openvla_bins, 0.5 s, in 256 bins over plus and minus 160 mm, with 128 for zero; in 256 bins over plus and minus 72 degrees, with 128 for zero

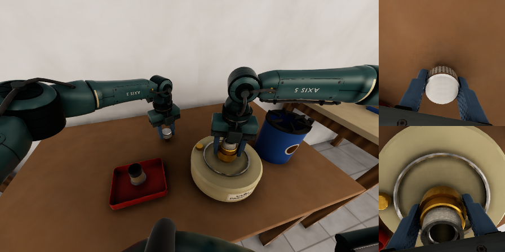R 115 75 434, 1 77 63, 99 9 -13, 58. L -94 33 594, 0 78 63, 84 -34 42, 41. Base. Head -9 39. Camera 440, 0 -78 -63

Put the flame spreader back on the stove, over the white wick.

128 128 128 128 205 191 111 128 128 128 128 128 128 71 128 128 128 128 128
